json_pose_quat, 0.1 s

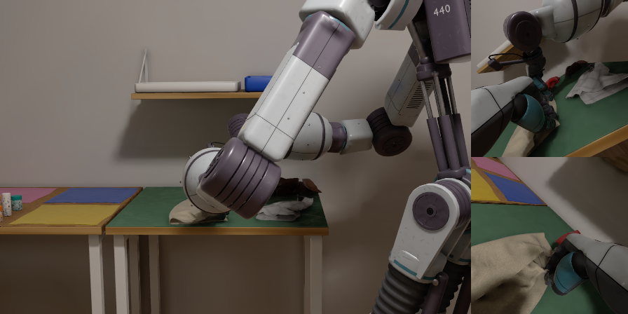R 643 -5 778, 1 0 -100, 90 -44 1, 0, tips 23 52 149, 29 72 152, 6 71 153. L 542 101 787, 32 -35 -88, -59 65 -48, 0, tips 21 -47 154, 31 -63 155, 6 -60 154. Base. Camera -784 1398 1202, 69 -71 -14, -72 -70 -1
{"right": {"position": [0.643, -0.005, 0.778], "rotation": [0.003, 0.847, 0.531, 0.004], "gripper": 0.000, "thumb": [0.023, 0.052, 0.149], "index": [0.029, 0.072, 0.152], "middle": [0.006, 0.071, 0.153]}, "left": {"position": [0.542, 0.101, 0.787], "rotation": [0.091, -0.348, 0.904, -0.230], "gripper": 0.000, "thumb": [0.021, -0.047, 0.154], "index": [0.031, -0.063, 0.155], "middle": [0.006, -0.060, 0.154]}, "base": [0.000, 0.000, 0.000]}

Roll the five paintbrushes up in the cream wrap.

{"right": {"position": [0.639, -0.005, 0.775], "rotation": [0.002, 0.847, 0.532, 0.001], "thumb": [0.023, 0.057, 0.148], "index": [0.029, 0.067, 0.151], "middle": [0.006, 0.070, 0.153]}, "left": {"thumb": [0.023, -0.070, 0.146], "index": [0.029, -0.048, 0.150], "middle": [0.007, -0.055, 0.151]}}
